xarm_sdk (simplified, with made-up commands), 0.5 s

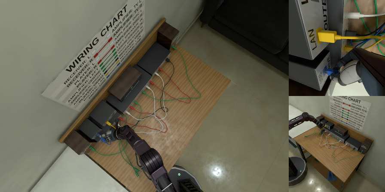R 450 -591 116, 100 7 -5, -5 -4 -100, 0, tips 13 32 104, 14 47 106, 6 38 53, -8 36 47, -19 35 43. Base. Camera 187 -525 1240, -3 -24 -97, -99 14 0
arm.set_servo_cartesian([450.4, -590.6, 115.8, -92.9, -2.1, -86.1])
arm.set_gripper_position(0)
arm.move_thumb(12.8, 31.7, 104.2)
arm.move_index(14.4, 47.4, 105.6)
arm.move_middle(5.6, 37.7, 52.5)
arm.move_ring(-8.1, 36.0, 47.3)
arm.move_little(-18.6, 35.4, 43.0)
base.move(0.0, 0.0, 0.0)

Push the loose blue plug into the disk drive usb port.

arm.set_servo_cartesian([455.4, -593.5, 118.5, -92.8, -2.1, -86.1])
arm.move_thumb(18.1, 55.3, 93.1)
arm.move_index(18.8, 22.0, 92.1)
arm.move_middle(5.4, 37.7, 53.3)
arm.move_ring(-8.2, 36.2, 47.9)
arm.move_little(-18.3, 35.5, 43.0)
base.move(-0.1, 0.0, 0.0)
